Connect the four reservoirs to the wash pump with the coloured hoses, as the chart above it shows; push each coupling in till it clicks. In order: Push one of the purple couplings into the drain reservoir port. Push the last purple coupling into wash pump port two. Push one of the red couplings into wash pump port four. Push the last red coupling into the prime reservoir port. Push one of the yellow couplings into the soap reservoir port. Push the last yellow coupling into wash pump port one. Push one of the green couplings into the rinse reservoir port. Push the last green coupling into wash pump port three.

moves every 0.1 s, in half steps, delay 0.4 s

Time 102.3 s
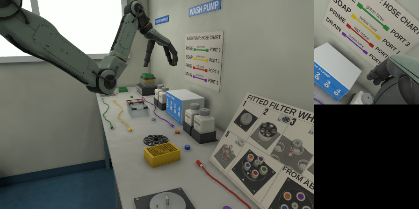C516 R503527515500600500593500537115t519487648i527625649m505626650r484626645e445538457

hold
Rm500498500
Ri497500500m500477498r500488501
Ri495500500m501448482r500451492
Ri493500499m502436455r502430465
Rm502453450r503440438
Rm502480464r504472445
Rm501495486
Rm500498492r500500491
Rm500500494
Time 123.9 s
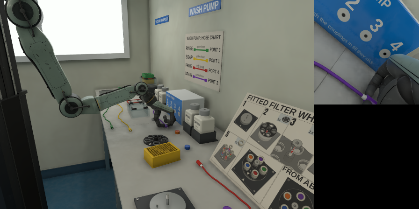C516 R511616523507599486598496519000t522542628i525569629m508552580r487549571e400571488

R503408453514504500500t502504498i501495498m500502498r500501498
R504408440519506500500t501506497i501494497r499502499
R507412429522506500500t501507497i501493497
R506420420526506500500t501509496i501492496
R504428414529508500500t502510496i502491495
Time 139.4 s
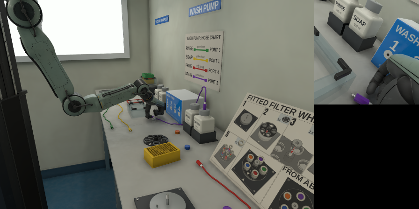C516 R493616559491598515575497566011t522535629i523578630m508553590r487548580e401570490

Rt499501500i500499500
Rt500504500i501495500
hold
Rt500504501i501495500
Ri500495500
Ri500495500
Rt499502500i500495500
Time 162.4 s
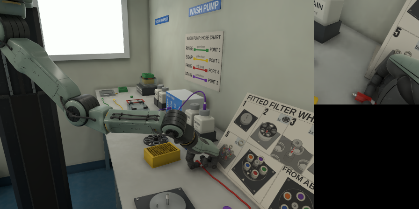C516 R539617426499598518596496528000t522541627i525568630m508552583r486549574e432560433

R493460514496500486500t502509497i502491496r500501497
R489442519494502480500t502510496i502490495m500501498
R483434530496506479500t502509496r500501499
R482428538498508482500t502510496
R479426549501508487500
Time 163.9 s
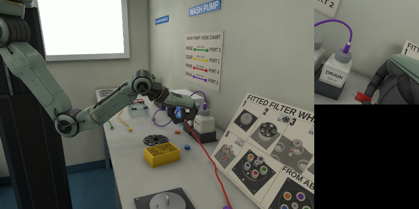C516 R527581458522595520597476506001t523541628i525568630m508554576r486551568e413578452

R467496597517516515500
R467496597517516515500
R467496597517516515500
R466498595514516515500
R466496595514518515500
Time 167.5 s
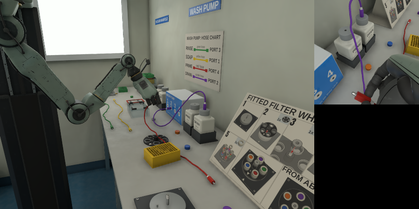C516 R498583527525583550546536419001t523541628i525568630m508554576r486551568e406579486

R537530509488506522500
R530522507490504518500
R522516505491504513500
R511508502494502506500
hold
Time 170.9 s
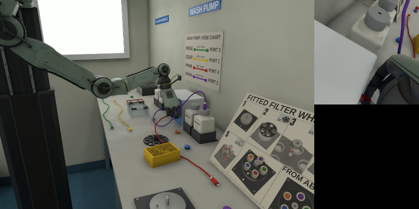C516 R522603532505594533526531408002t523540628i525568631m508554576r486551568e433552500

Rt503511495i502489494
Rt503514494i502486492
Rt504519491i504482489
Rt504519490i504481488
Rt504520490
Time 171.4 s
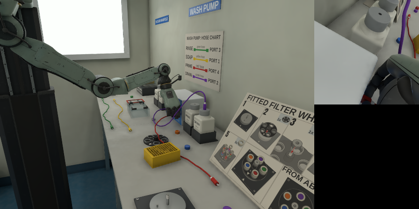C516 R523603532505594533526531408001t522541628i524568631m508554576r486551568e433552500

hold
R507500503501504502500
R509498506499510503500
R514498507499510503500
R515498509500510504500
R518496510
R521498510
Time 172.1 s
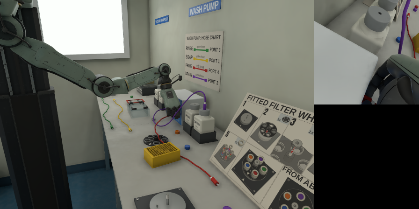C516 R523603532505594533522531407000t522542628i525568631m508554576r486551568e434550500

Rt504519490i504480488
R513498509
hold
hold
R509498506
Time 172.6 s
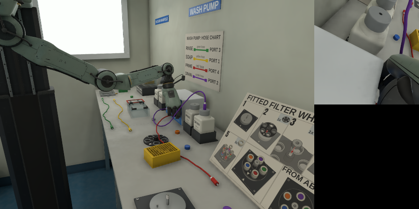C516 R525603533505594532517531407000t521542628i525568631m508554576r486551568e437545502

R505498504
R501500502
R498500501500500500500t503514493i503484491
Rt501505498i501494498
R500500500t499500500i499500500
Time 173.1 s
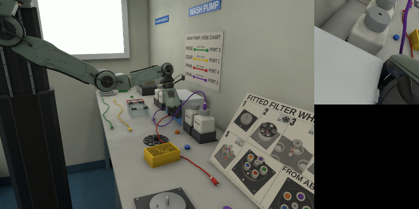C516 R524603533505594533517531407000t521542628i524568631m508554576r486551568e437545502

Rt499500500i499500500
Rt499500499i499501499
Rt500500499
Rt500497499i500502499
Rt500493501i499508499m500499504r500499503
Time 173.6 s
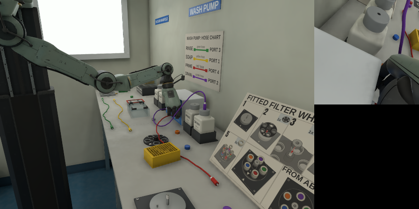C516 R524603533505594533517531407002t521540628i524569632m508554576r486551568e436546501

Rt501491502i499510499m500498508r500498507
Rt501496501i499506500m500498509r500497508
R499498498t502500500m500500507r500498508
R498492497t501503499i500499500m500501506
R494486494i500499500r500500503
R488476489504500495500t500501500
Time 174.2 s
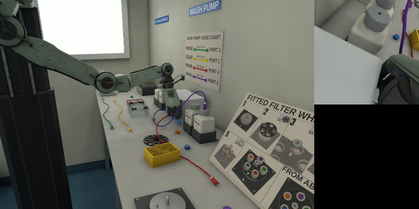C516 R524603533505594533517531407013t521533629i523578630m508552582r486550573e437546501

R481468486505498490500r500500501
R475468483507496486500
R471472485511496484500
R470476486510496482500
R470474486510494482500
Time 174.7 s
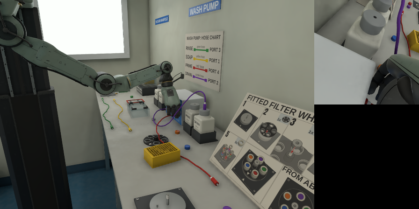C516 R523600532507594534517532407011t522535628i523578630m508552589r486548579e435550500

R468472480509488480500
R464470473509484477500
R462470470509482477500
R465468456506476477500
R472466430498466475500
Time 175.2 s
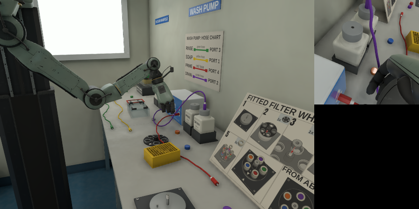C516 R515590528521588543529537411011t522535629i523578630m508552589r486548580e420568492

R489470405489458476500
R511484388482458483500
R530496383477462486500
R540504384474464488500
R542506385470466491500
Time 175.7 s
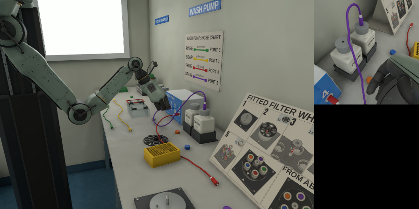C516 R507581514528581552557529423011t522535629i523578630m508552589r486548580e406581478

R543506386469466492500
R543508386469466492500
R543510386469468492500
R545508388467468490500
R545510388466466491500
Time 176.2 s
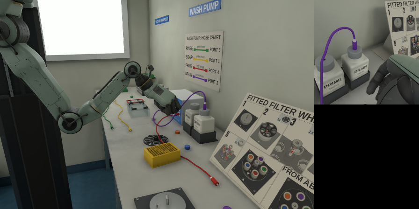C516 R516581482520589540584506445011t522535629i523578630m508552589r486548580e408581464

R543510386467468493500
R543510386467468493500
R543512389465468494500
R543516389465468494500
R543520389469468496500
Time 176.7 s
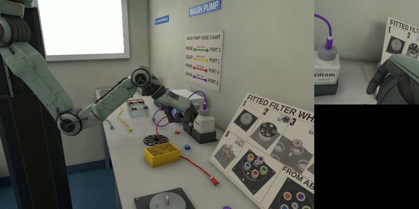C516 R526584453517597520596489474011t522535629i523578630m508552589r486548580e414578454

R543528389471470500500
R540532400476474504500
R533532419485482510500
R529528434491488513500
R522524450498492511500
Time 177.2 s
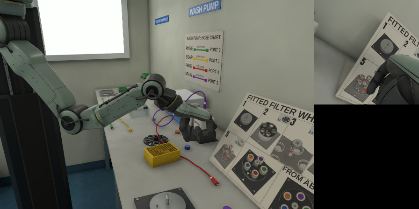C516 R539589418519598493598482513011t522535629i523578630m508552589r486548580e425567438

R516518466500496512500
R509510480501500509500
hold
hold
hold
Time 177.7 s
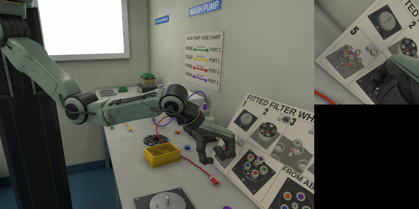C516 R547597398510598486596494528011t522535629i523578630m508552589r486548580e436552427

hold
hold
hold
R501500502
hold
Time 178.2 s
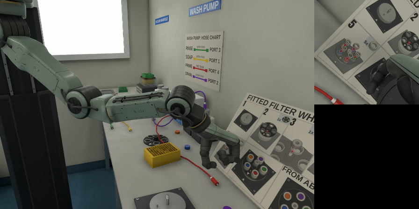C516 R547597396508599486596496528011t522535629i523578630m508552589r486548580e437550426

hold
hold
R497506502
R497514507
R496526512
R494534516
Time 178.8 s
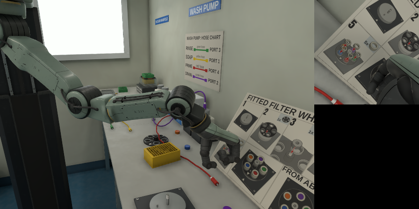C516 R548598397508599486596496528011t522535629i523578630m508552589r486548580e437550426

R492544517
R492548517
R494548513
R495542508
R498532504
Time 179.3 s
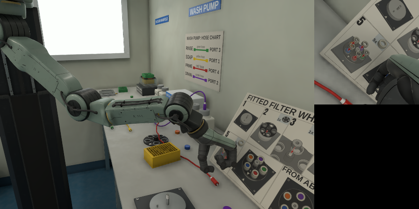C516 R546604400508599486596496528011t522535629i523578630m508552589r486548580e436553428

R499522503
R500512500499498498500
R500508500
hold
hold
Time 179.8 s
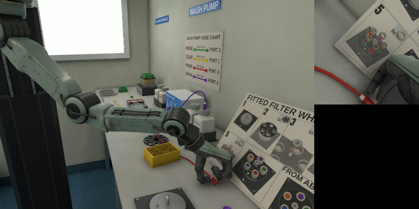C516 R545615402508599486596497528011t522535629i523578630m508552589r486548580e434556430

Rt500501500i500499500
Rt500504500i500496500
hold
Ri500496501
Rt500502501i500496501
Ri500496501
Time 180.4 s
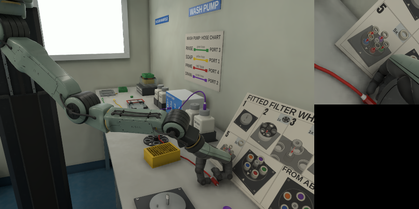C516 R546616402509599486596496529009t522536628i523577630m508552589r486548580e434556430

R497506499t500502500i500496500
Rt500503500i500495500
Rt500500499i500499499
Rt501504498i501495498m500500498r500501498
Rt501509495i501492495m500500496r500500496
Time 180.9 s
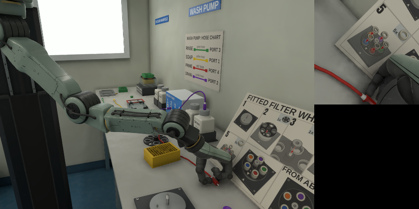C516 R546616402509599486596496529003t522540629i524571630m508552589r486548580e434556430

Rt502510495i502490495
Rt502511496i502490496m500500496r500500497
Rm500500496r500500497
Rt501510496m500500496r500500497
Rm500500496r500501497
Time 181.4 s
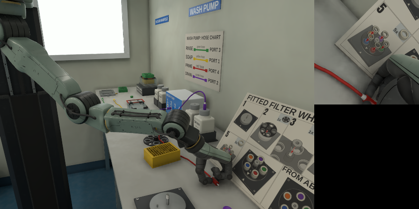C516 R546616402509599486596496529000t522541627i525569629m508553586r486549577e434556430

Rm500500496r500501497
R498502501
R498492501m500501497r500501497
R497476502
R494446506504502500500t501506498i500494497m500501498r500501497
